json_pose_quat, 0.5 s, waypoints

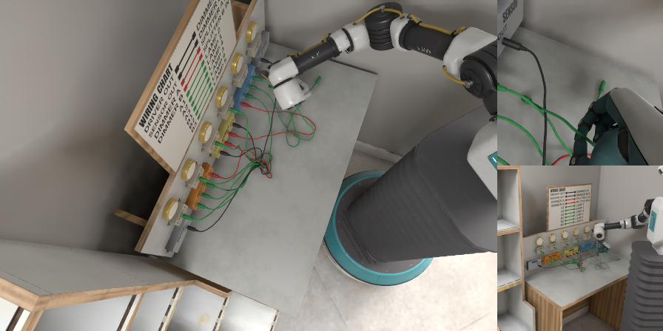R 260 -527 859, 21 -8 -97, -88 -44 -15, 0, tips 17 39 106, 20 47 107, 7 44 64, -9 41 57, -21 41 52. Base. Camera 581 -51 1985, -8 -28 -96, -89 46 -6
{"arm": {"position": [0.260, -0.527, 0.859], "rotation": [0.020, -0.843, 0.527, -0.110], "gripper": 0.000, "thumb": [0.017, 0.039, 0.106], "index": [0.020, 0.047, 0.107], "middle": [0.007, 0.044, 0.064], "ring": [-0.009, 0.041, 0.057], "little": [-0.021, 0.041, 0.052]}, "base": [0.000, 0.000, 0.000]}

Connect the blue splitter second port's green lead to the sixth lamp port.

{"arm": {"position": [0.255, -0.530, 0.873], "rotation": [0.010, -0.833, 0.540, -0.119], "thumb": [0.018, 0.047, 0.101], "index": [0.021, 0.039, 0.101], "middle": [0.007, 0.045, 0.063], "ring": [-0.010, 0.043, 0.056]}}
